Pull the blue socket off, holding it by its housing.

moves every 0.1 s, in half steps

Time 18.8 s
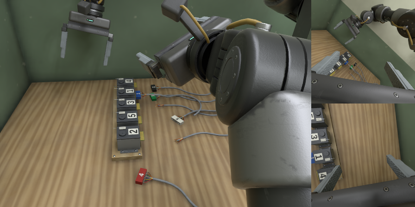C534 R449573417481593469405475483110e514493410 L505536360465517592581456539110e521556243

hold
B496500506
B487500521
R503498496 L504498498 B475499539
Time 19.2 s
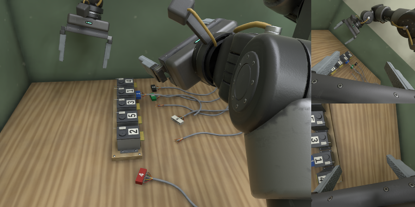C534 R449573414482593469405475481110e515493407 L506537358463517591580456541110e526556241

L510496493 B466498552
B464498555
B468499549
B477499534
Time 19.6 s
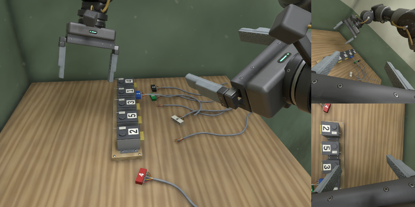C534 R458572384487593467410475465110e522493391 L525536339448516584573456553110e558556228

B489500516
R492506507 L490504507
hold
hold
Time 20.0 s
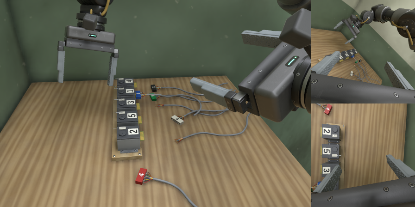C534 R458573383488593466410475464110e523493389 L525536338447517583571456554110e564556227

hold
hold
hold
hold
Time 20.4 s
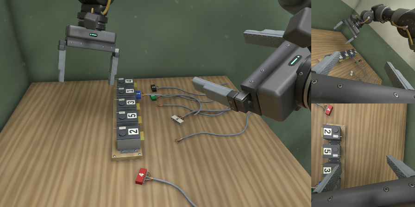C534 R458572383488593466410475464110e523493389 L526536338447517583572456554110e564556227

R504502505500506500500
R511502509499514498495
R518502511501522498500
R521506515501528496493
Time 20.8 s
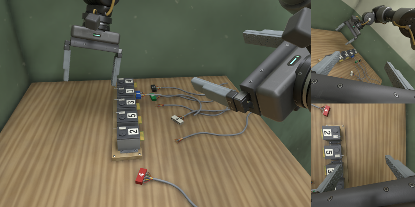C534 R460573385486593467407476472105e525491387 L526536338447517583572456554110e564556227

R524508518499532496500
R527506521499534496500
R528504523499536496500
R527506521499536496496
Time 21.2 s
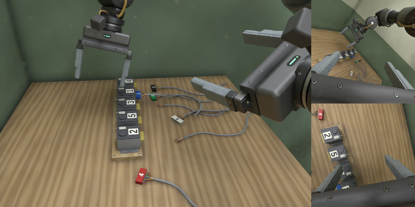C534 R465574389480594471403478495103e528489381 L525536338447517583572456554110e564556227

R529506520499536496500
R527506521497536497497
R527504521497536497500
R527504519498532499500e515484487
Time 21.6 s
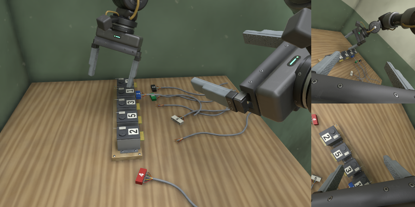C534 R472576393475593475405481524096e532486376 L525536338447517583572456554110e564556227

R517502514498520499500e513478500
R507500504499508498500e508476512
R501502502e506476519
R508502506500512500497e509476510
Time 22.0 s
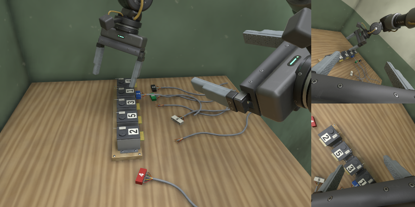C534 R473576395474593476407482531096e534482378 L525536338447517583572456554110e564556227

R521502515496526499496e511484497
R529502519496534499500e513488488
R529504520496534499500
R527504521494534500500e514482498
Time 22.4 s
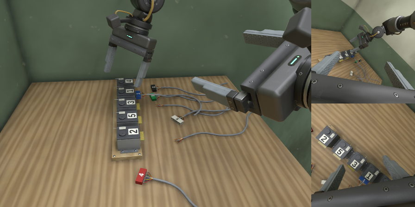C534 R479577399469593480416483552092e536479376 L526536338447517583572456554110e564556227

R526504524494536500495e515474508
R527504521494536500500e514476506
R527504521494536500500e512478507
R529506520492536500500e510484505
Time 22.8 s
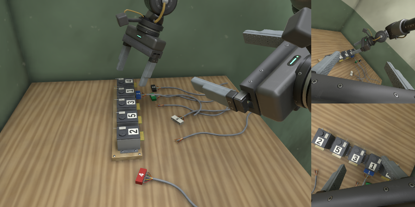C534 R484578403464592484433486573087e539474378 L526536338447517583572456554110e564556227

R527504521492534502496e507488504
R527506521492534502500e508486506
R527506521492534502497e507486508
R527508521490534503500
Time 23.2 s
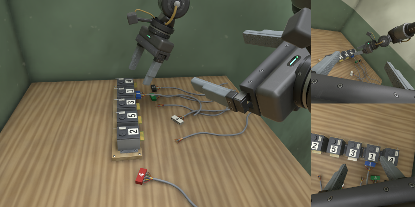C534 R489579407459590487450490586080e540471379 L525536338447517583572456554110e564556227

R527508521490534503500
R525510522490534501500
R525512522490534503500
R523514520490532503500
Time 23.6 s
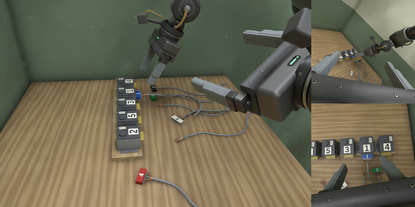C534 R494581411455589491473496596080e540471380 L525536338447517583572456554110e564556227

R518514518490528503497
R508518512494518502497
R502524508496510501500
R499520504
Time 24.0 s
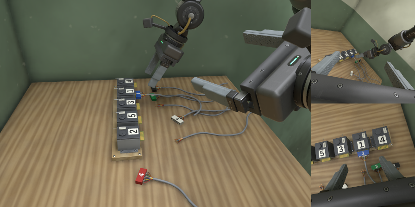C534 R497585414452588494488500599077e537474381 L526536338447517583572456554110e564556227

hold
hold
hold
hold
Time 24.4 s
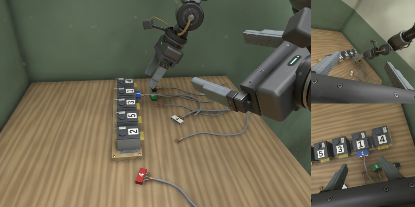C534 R497586414452588494488500599077e536475381 L526536338447517583572456554110e564556227

R491516498500500500475
R480532498
R474544497e476538497
R472546496502500501500e476540497
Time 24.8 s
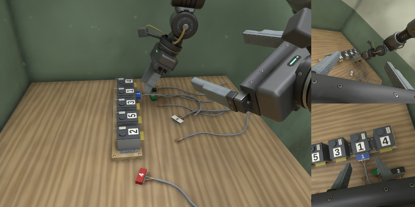C534 R493591414452588494488500599057e533480381 L525536338447517583572456554110e564556227

R476542497e480536496
R482532497e484530496
R489522499e489524499
R494512500e494514500
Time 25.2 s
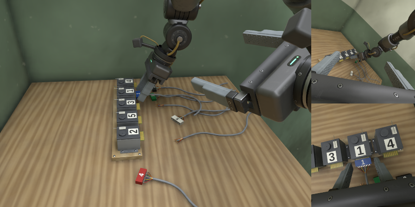C534 R489599413452588495488499599052e530487380 L525536338447517583572456554110e564556227

Re498506499
hold
R500500500
R500500500500500500460
R500500500500500500460
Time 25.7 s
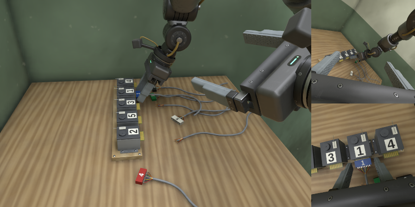C534 R489599413452587495488499599051e529488380 L526536338447517583572456554110e564556227

R500500500500500500460
R502500499500498500462
hold
hold
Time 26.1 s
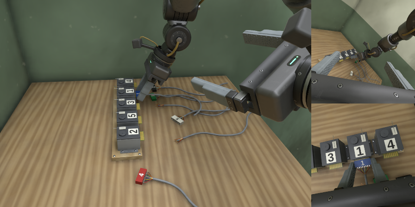C534 R489599413452587495487499599038e529488380 L525536338447517583572456554110e564556227

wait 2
R504500499
R508500500
R515500500
R520500502
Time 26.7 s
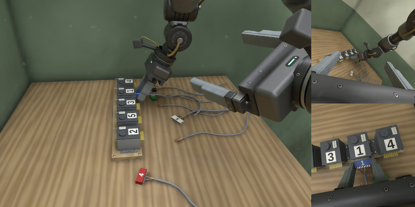C534 R489599414451587495487499599038e529488380 L525536338447517583571456554110e564556227

R525500501
R526500503
R517500501
R509500503
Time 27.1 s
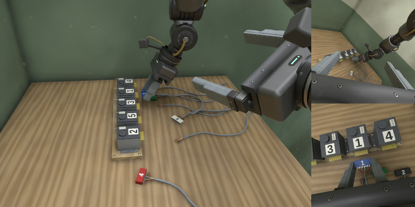C534 R494599414452587494487499599038e529487381 L526536338447517583572456554110e564556227

hold
hold
hold
hold
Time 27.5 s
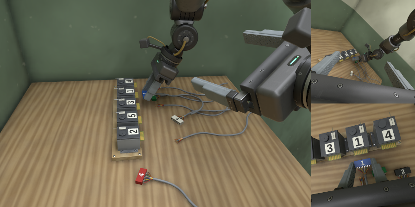C534 R494599414452587495487499599038e529487381 L526536338447517583572456554110e564556227

R502504499499502496500
R504510501499502490500
R504514501500500485500
R504516501502500485500
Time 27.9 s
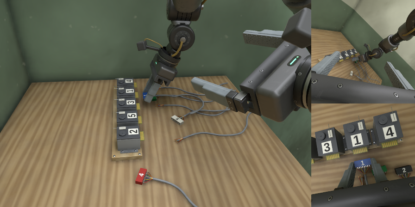C534 R495601414458591494488500599038e529488381 L526536338447517583572456554110e564556227

R504518501502500485500
R504518501502500485500
R504516501502500485500
R502514499501500489500
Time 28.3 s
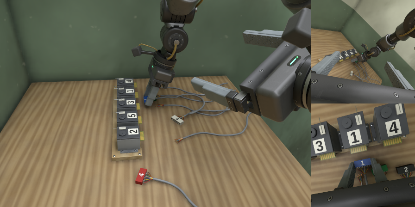C534 R496604414467594496488500599038e528490380 L525536338447517583572456554110e564556227

R502512499500500494500
R502510499
hold
hold
hold
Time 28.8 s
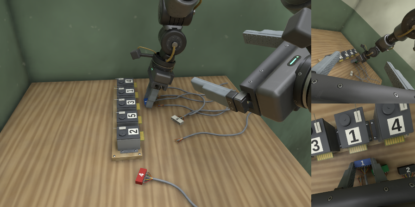C534 R496606414470595496488501599038e527491380 L526536338447517583572456554110e564556227

R500500500500500500515
hold
hold
hold
R500498500
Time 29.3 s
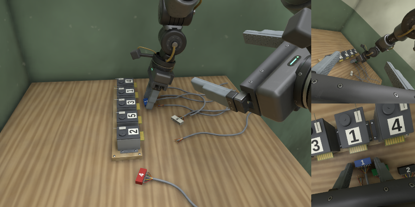C534 R496606414470595496488501599053e527491380 L526536338447517583572456554110e564556227

R502488499499500502500
R506472500500500506500
R509454502500500508500
R511440501499500511540e526450503
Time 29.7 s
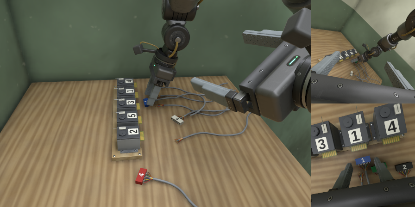C534 R497601414466594496488500599053e530487379 L525536338447517583572456554110e564556227

R509428502500500513540e533438507
R509424502498500515540
R504434501500500513540
R502452501500500506540
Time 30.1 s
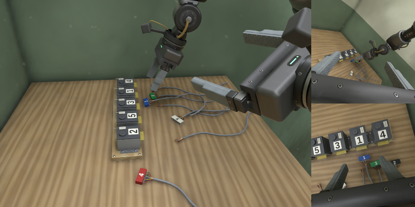C534 R499587414457590495488500599084e537475380 L526536338447517583572456554110e564556227

R500474500499500502500
hold
R500500500500500500500
hold
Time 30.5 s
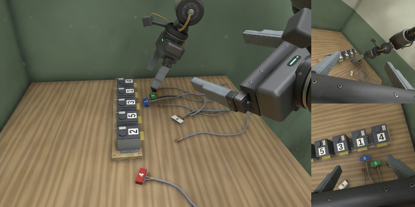C534 R499584414456590495488500599110e539473380 L525536338447517583572456554110e564556227

R500500500
hold
hold
hold
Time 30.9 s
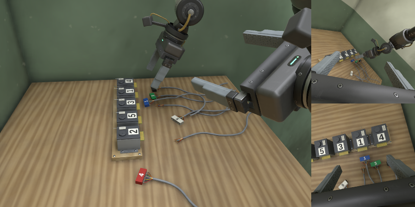C534 R498584414457590495488500599110e539473380 L526536338447517583572456554110e564556227

hold
hold
hold
hold
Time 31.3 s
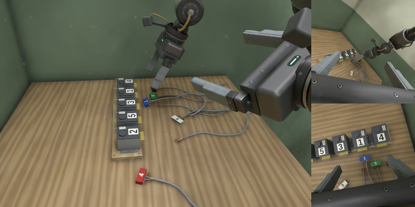C534 R498584414457590495488500599110e539473380 L526536338447517583572456554110e564556227

hold
hold
hold
hold
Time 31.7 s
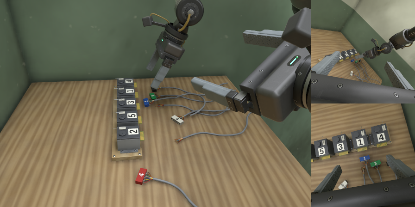C534 R498584414457590495488500599110e539473380 L525536338447517583572456554110e564556227

done
